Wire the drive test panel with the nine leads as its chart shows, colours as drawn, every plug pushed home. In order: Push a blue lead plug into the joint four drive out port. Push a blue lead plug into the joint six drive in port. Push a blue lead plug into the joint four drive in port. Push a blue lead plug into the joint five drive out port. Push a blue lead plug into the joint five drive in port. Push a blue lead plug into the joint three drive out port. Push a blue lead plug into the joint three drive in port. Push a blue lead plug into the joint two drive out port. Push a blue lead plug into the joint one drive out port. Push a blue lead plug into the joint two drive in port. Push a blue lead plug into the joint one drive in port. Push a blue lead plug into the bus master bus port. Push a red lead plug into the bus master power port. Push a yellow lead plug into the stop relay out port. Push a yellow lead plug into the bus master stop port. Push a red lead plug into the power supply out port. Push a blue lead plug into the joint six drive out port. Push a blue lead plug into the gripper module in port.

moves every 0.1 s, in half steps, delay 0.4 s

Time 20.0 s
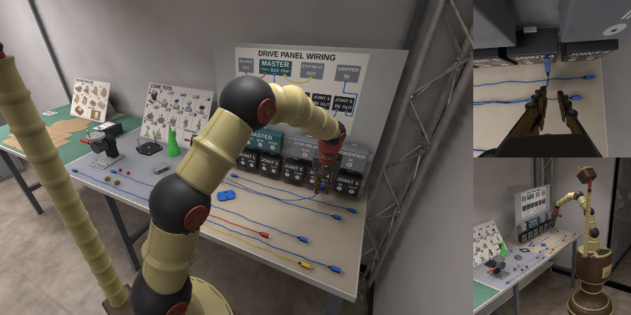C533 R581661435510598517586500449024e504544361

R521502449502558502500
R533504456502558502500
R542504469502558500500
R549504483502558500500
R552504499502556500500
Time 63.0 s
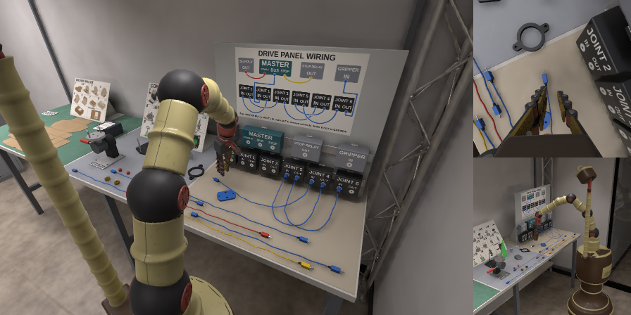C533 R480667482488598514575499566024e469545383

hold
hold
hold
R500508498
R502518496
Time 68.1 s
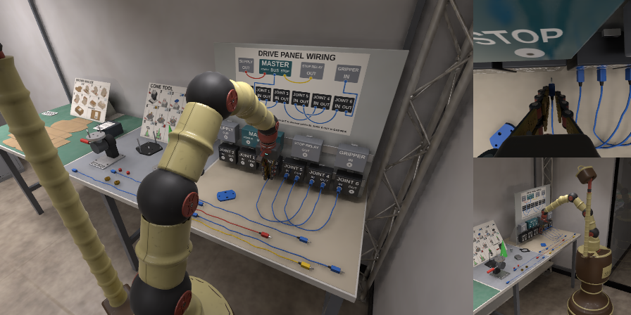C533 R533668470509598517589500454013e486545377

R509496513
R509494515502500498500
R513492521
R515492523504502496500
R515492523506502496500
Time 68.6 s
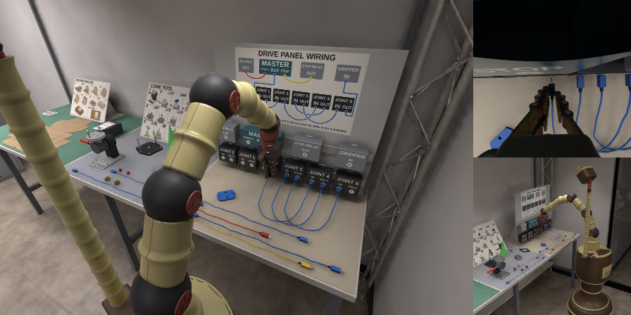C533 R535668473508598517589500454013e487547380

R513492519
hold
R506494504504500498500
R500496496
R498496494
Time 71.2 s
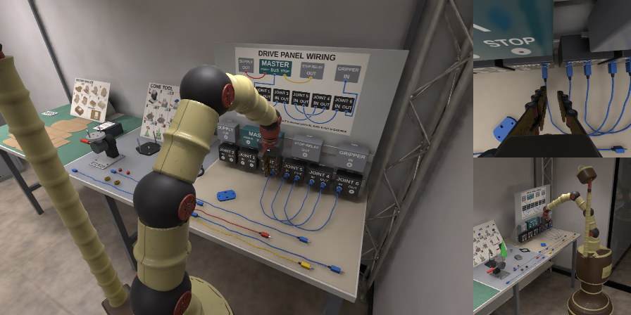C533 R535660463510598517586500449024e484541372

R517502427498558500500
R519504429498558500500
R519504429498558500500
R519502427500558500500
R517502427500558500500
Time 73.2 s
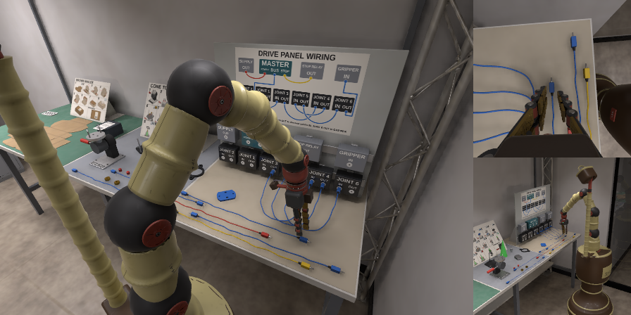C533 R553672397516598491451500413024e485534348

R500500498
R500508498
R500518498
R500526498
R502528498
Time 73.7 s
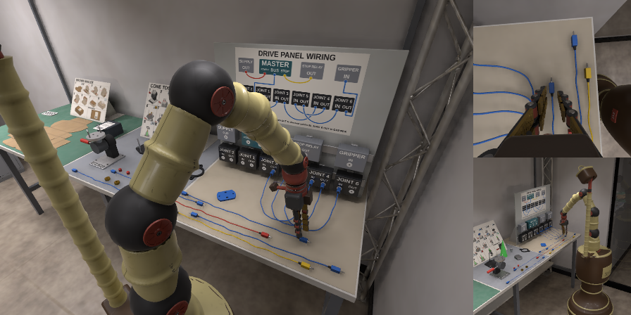C533 R553673397517598491451500413024e485535349

R502524498
R500516498
R498506498
hold
hold
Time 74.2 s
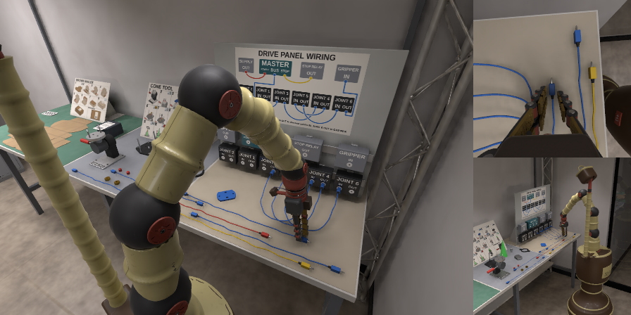C533 R553680397516598490451500413024e488537351

R500498498500500500476
R500498498
hold
hold
hold
hold
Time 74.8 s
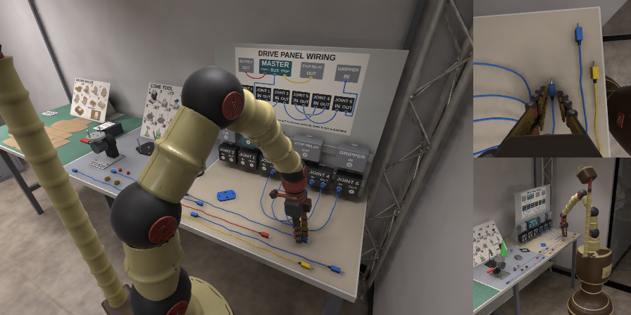C533 R553682397517598491451500413024e489538352

hold
hold
hold
hold
R498482498
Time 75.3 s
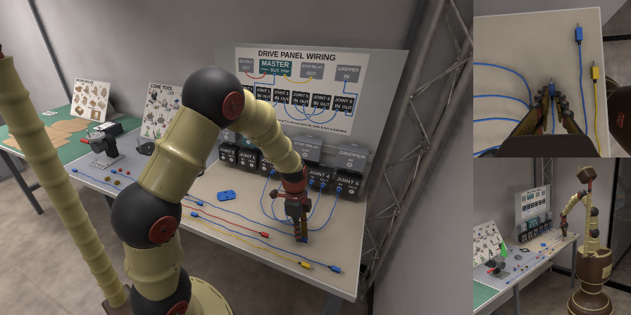C533 R553682397517598490451500413013e489538352

R496466504500498500500
R489456521500494500500
R479458543500488500500
R472464562500474500500
R465472570500462500500
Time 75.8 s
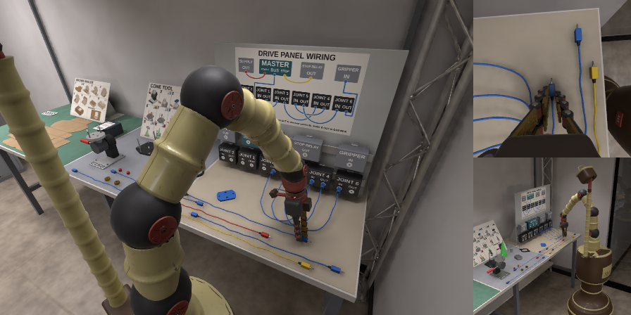C533 R553680397517598491451500413013e489538352

R465478574500452500500
R465480574502446500500
R465484574502444502500
R463486574502444502500
R465486576500444502500
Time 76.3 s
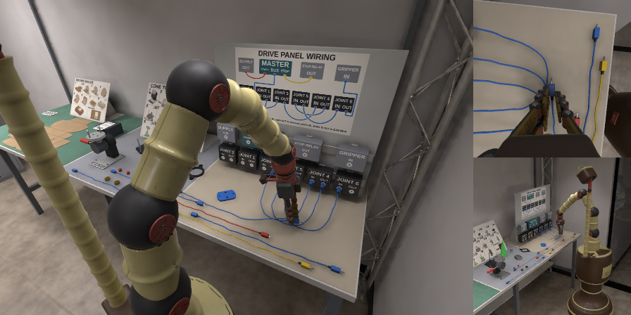C533 R546671411519598494472499404013e483535353

R465484576502442500500
R465484574502442500500
R463484574502444502500
R463484574502444502500
R465486576502442500500
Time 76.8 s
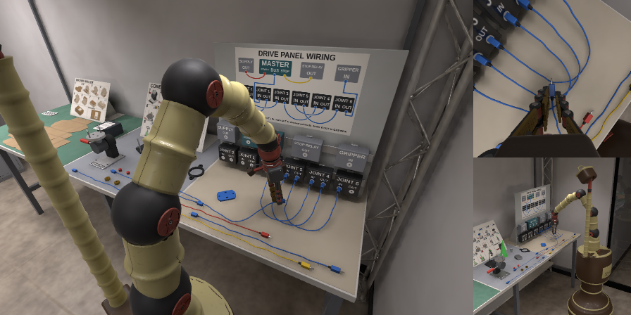C533 R536667432519598503523499403013e480535358

R467486576502444500500
R469490574502446502500
R473494574502454502500
R479500573502466500500
R490508561502480500500
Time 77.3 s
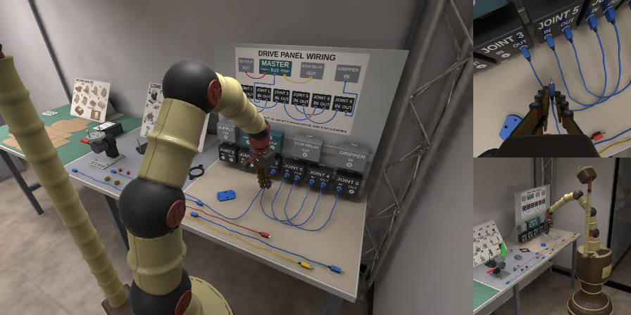C533 R527664453515598512569499428013e478537364

R501516546502490500500
R506516528
R507512516
R506504506
hold
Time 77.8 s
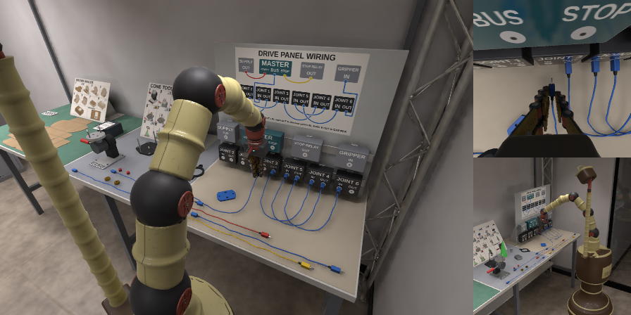C533 R521665472509598516588500453013e480542375

hold
hold
R502496502
R504496506
R505496508
R507496510
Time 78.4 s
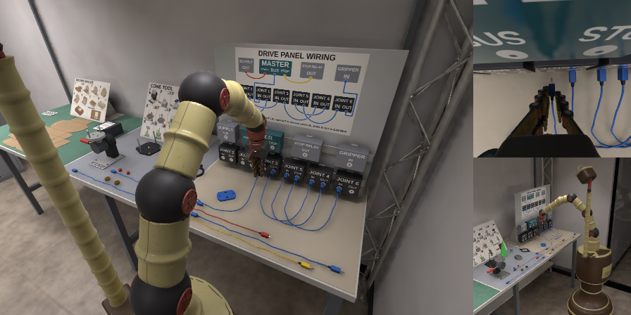C533 R523668475509598517588500453013e481546380

R509496513
R509496515
R509496515
R511494519502500498500
R513492523504500498500
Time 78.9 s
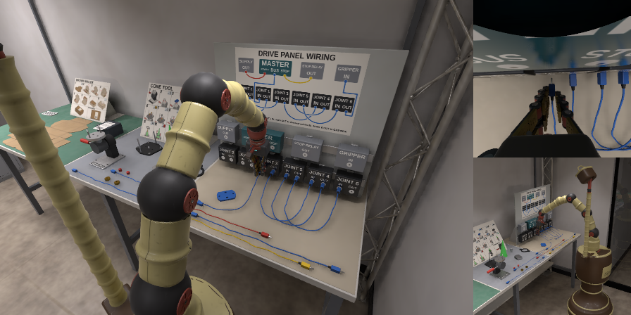C533 R524668478509598517588500453013e482547382

R513492523506500496500
R513492521
R509492513
R504494504504500498500
R498496496
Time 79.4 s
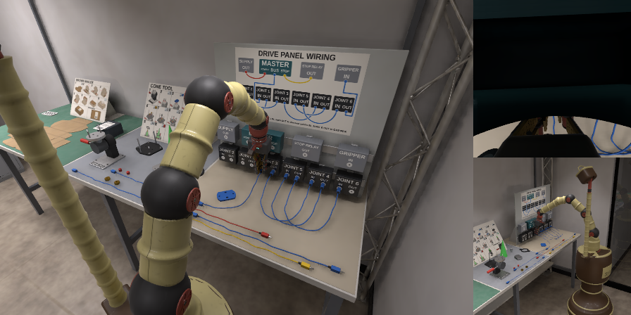C533 R525668481509598516588500453013e484549385

R498496494
R498494494502502500500
hold
hold
hold
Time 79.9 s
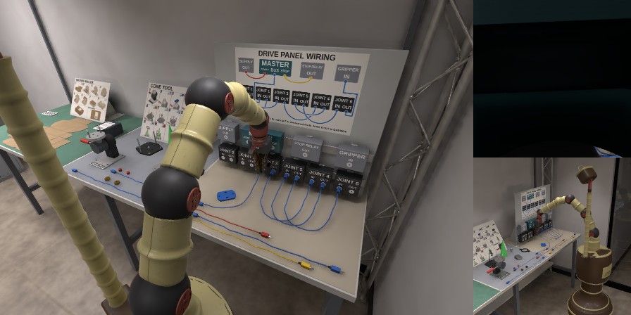C533 R526668482509598517589500454013e484550385

hold
R498494496500500500511
hold
hold
hold
R500498496
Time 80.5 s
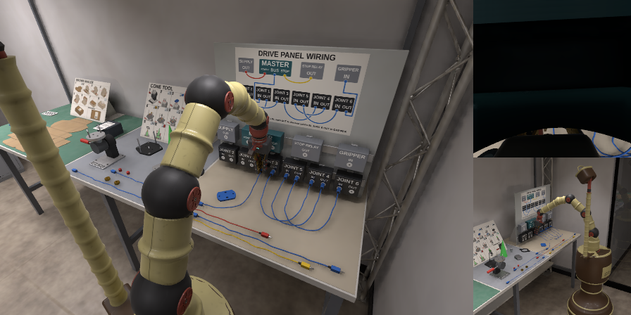C533 R526668482509598517588500453013e483549384

hold
R499492492
R493478484
R475468476
R452464471500498500500
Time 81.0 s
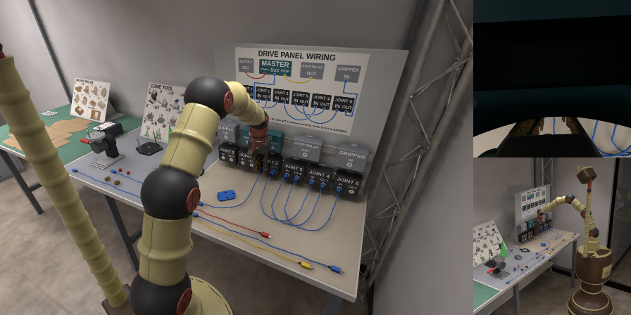C533 R526668481509598517588500453024e483549384

R428472471500490500500
R411482478500480500500
R403494484500466500500
R401498488498452500500
R401502488498444502500
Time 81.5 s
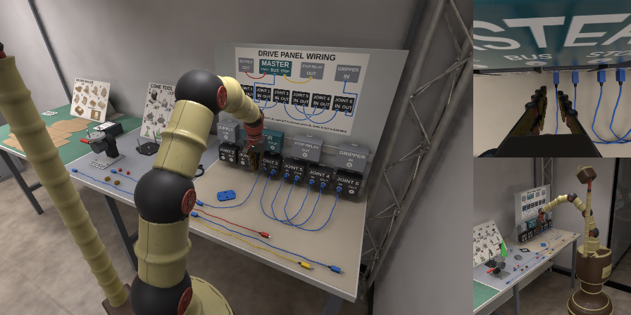C533 R518662477509598517589500454024e480544379

R401504488500442502500
R401504488500440502500
R398502489500440502500
R398502489500440502500
R401504488500440502500
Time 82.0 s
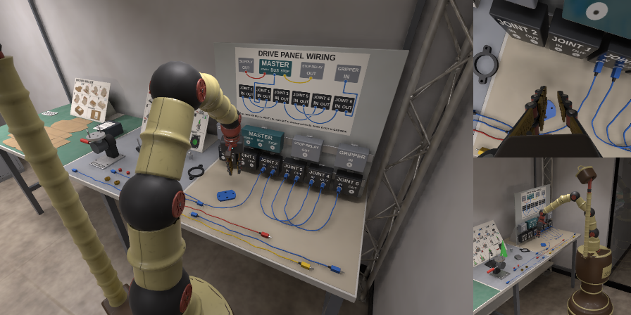C533 R492662473502598519600499492024e470539372

R401504488500440502500
R400502490500440502500
R398504489500442502500
R400504490500442500500
R402506490500448502500
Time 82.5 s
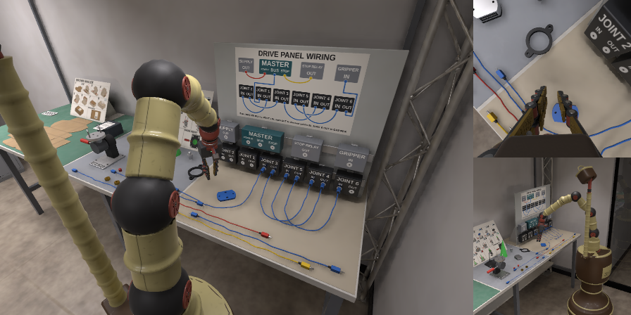C533 R466664470492598517589499545024e462538370

R408510490500460502500
R424518491500474502500
R442524492500488502500
R464526494500496502500
R484524495
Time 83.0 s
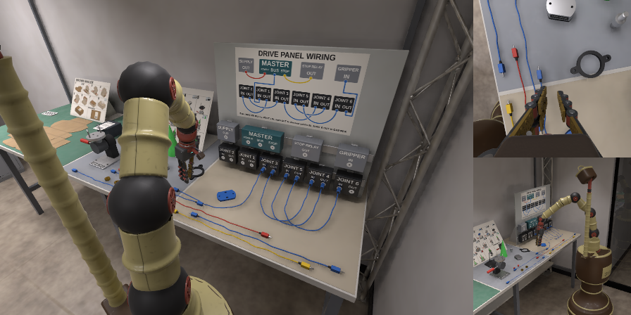C533 R439666468485598511557500582024e455539372

R498516496
R502506498
hold
hold
R500508498
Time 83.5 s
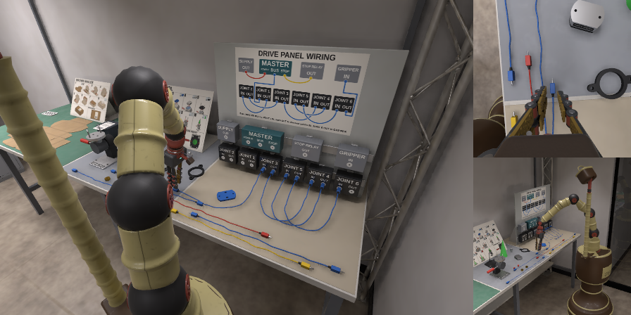C533 R428673467484598509549500587024e450542376

R502518498
R502526498
R502526498
R500522496
R500514496
R500506498
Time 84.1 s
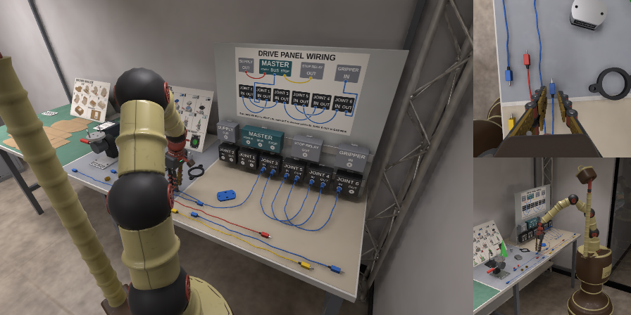C533 R428676467483598509549500587024e450543378

R500500498
R500500498500500500476
Re497494514
hold
hold
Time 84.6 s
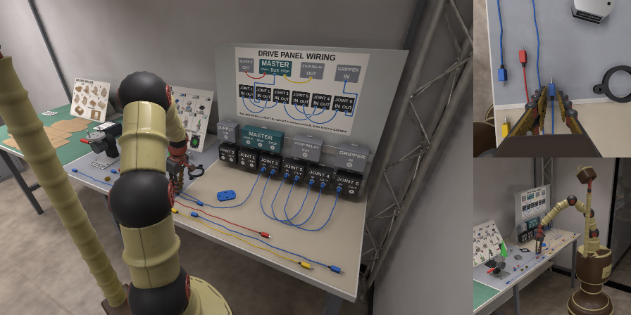C533 R429681467483598509549500587024e450545380

hold
hold
hold
hold
hold
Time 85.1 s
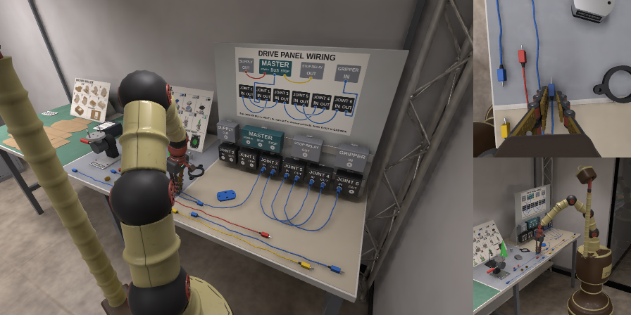C533 R429682467483598509549500587014e449545381

hold
R500482496
R504466498
R518456505502506500500
R533458512500512500500
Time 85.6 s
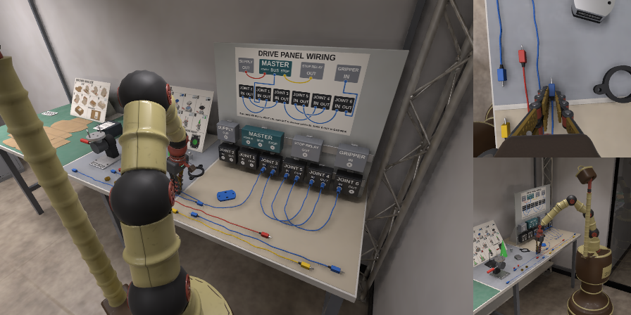C533 R429682467483598509549500587013e449545381

R543464517500524500500
R549472521500536500500
R553476521500546500500
R555478522500552498500
R553480521500556498500
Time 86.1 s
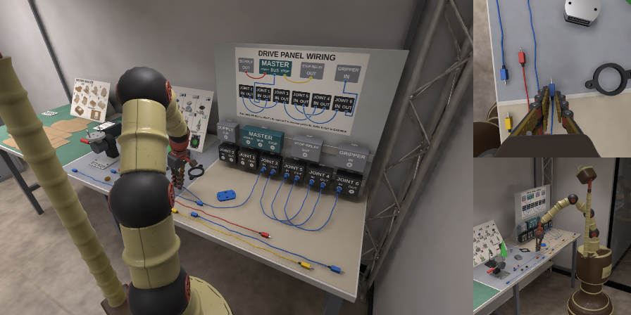C533 R432674468484598510553500585013e451542378

R553484521500556500500
R555484522500554500500
R555484522500554498500
R555484522502554498500
R555484522502554498500
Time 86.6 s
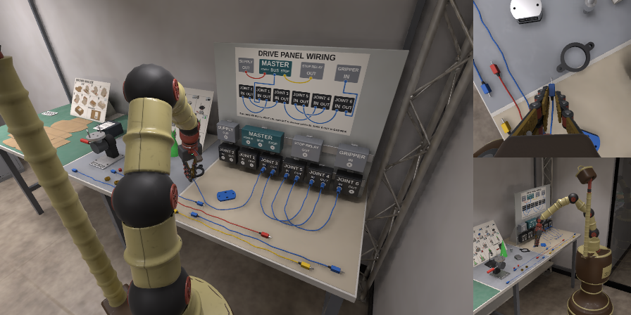C533 R446669475489598515583500555013e455541377

R555484522500554500500
R555486524500554500500
R555490524500554498500
R552490525500552498500
R552494525502544500500
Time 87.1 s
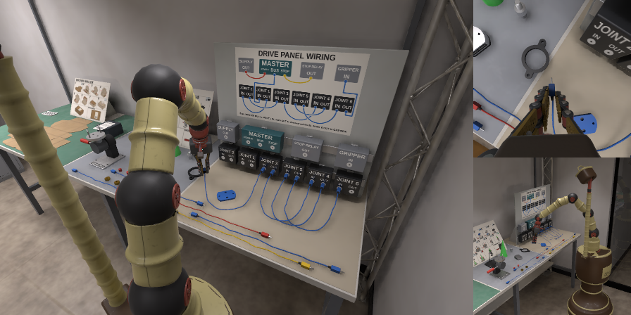C533 R461666481498598519600500508013e459541379

R550498527502534500500
R542506529502520498500
R532512530500508498500
R519516521
R509512513
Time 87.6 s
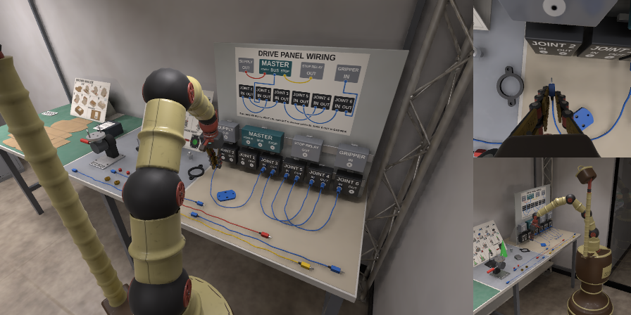C533 R475664489507598517592500462013e462545385

R504504504
R502498500502500500500
hold
hold
R502494500
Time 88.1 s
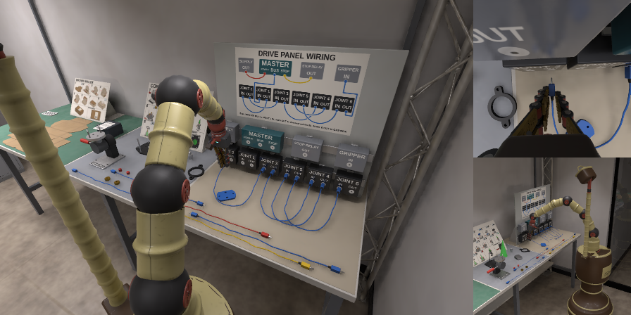C533 R482668496509598516588500453013e465550392

R504494504
R507494508
R509496511
R509496513
R509496515
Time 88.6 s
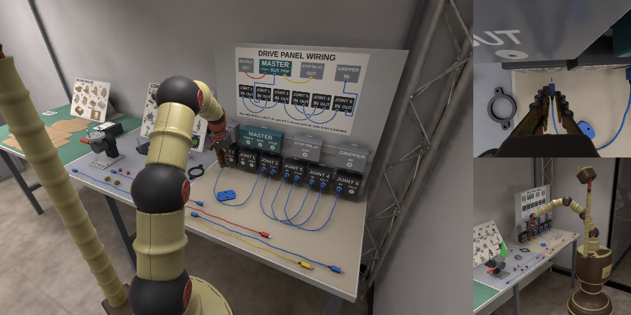C533 R483668497509598517588500453013e465551392

R509494517502500498500
R513492519504500498500
R513492521
R515490523506500498500
hold
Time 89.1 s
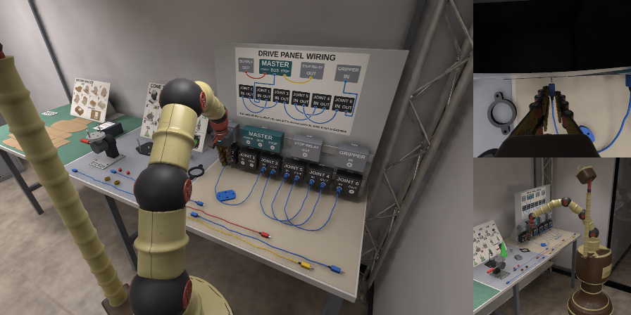C533 R485668500509598516589500453013e466553395

hold
R504492504504502496500
R498494496502502498500
R498494494
hold
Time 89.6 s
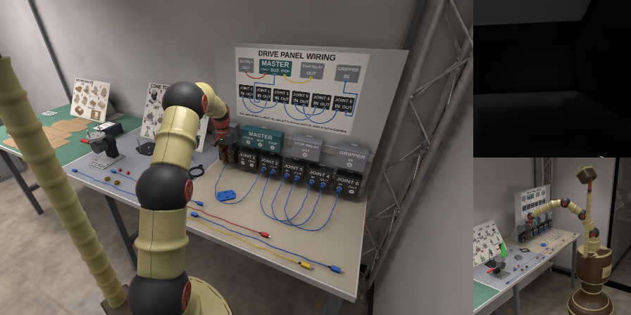C533 R486668503508598516589500454013e467555397

hold
R500494494500500500511
hold
hold
hold
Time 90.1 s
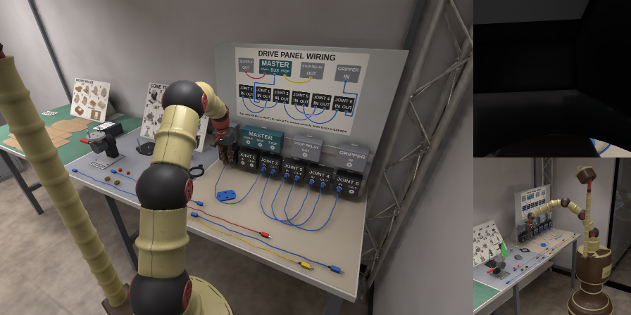C533 R486668503509598517588500453013e467554396

hold
R498498498
R496490494
R493478484
R488468473
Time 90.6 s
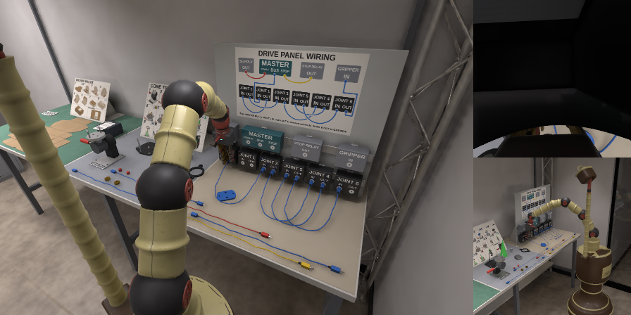C533 R486668502509598517588500453024e467554396

R480464463
R477470456500504500500
R475480452500510500500
R471492450500520500500
R471498450500534500500
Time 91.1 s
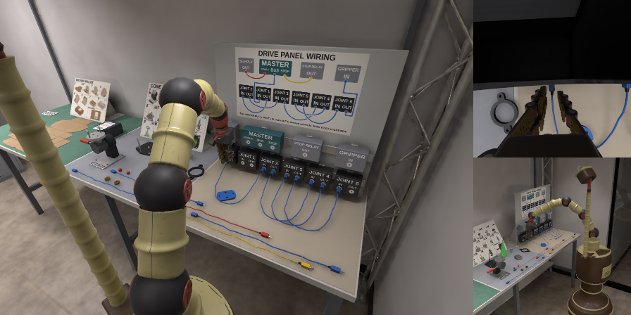C533 R485665500509598517588500453024e466551393

R471502450500546500500
R471502450498554502500
R469504448498558502500
R471504448500558500500
R471502450500558500500
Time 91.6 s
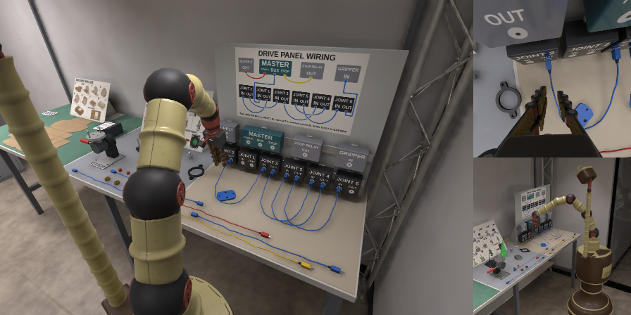C533 R478661488512598516580500441024e462544383

R469502448500558502500
R469502450500558502500
R471502448498558502500
R469502450498558500500
R469502450498558500500
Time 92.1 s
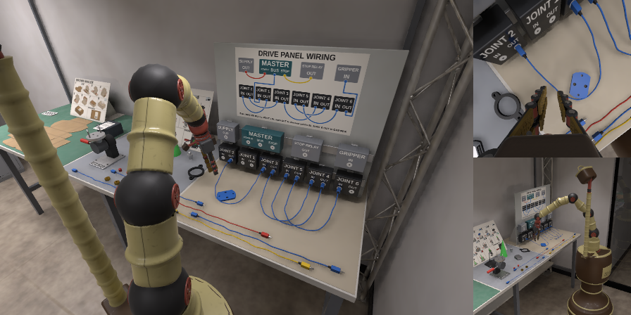C533 R470662475518598508540500408024e457541378

R469504450500556502500
R471504448500554502500
R471504450500546500500
R469506450500532500500
R473514456500518502500
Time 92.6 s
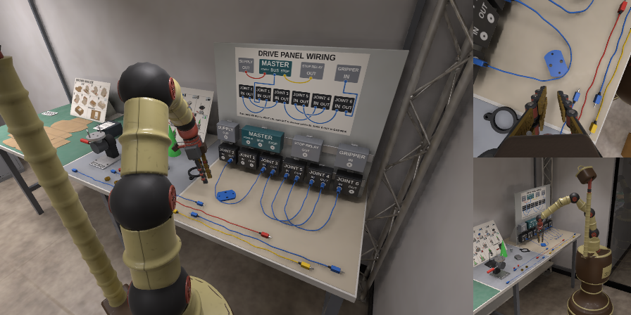C533 R462664462520598498488500401024e453539374

R480526467
R489534479
R497530490498500500500
R500518496
hold
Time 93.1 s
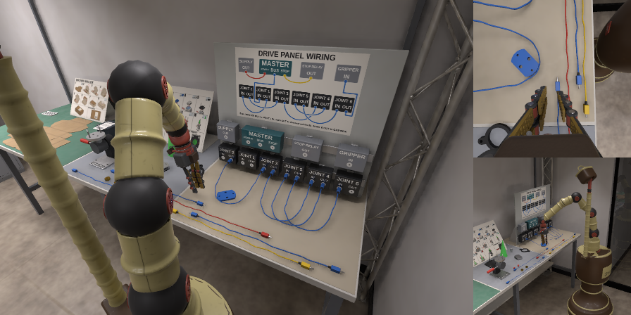C533 R454667449517598492454501411024e451538369

hold
hold
hold
R500508498
R502518496
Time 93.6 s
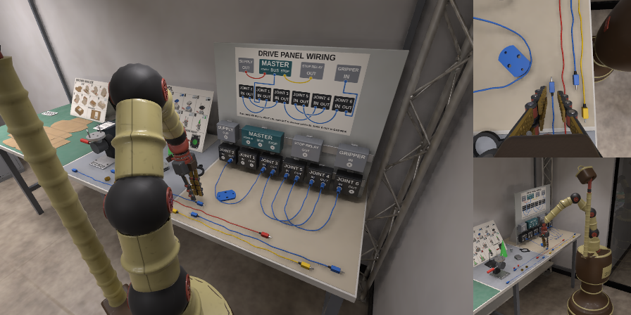C533 R453674447517598490453500412024e450539372

R504526496
R502526498502498500500
R500522498
R500514496
R500506496
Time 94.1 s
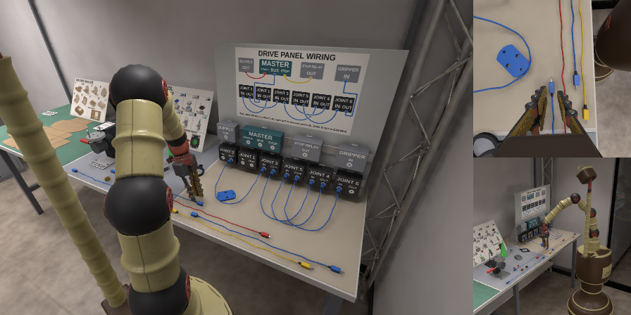C533 R453676447517598490453499412024e450540373

hold
hold
R500496498500500500476
hold
hold
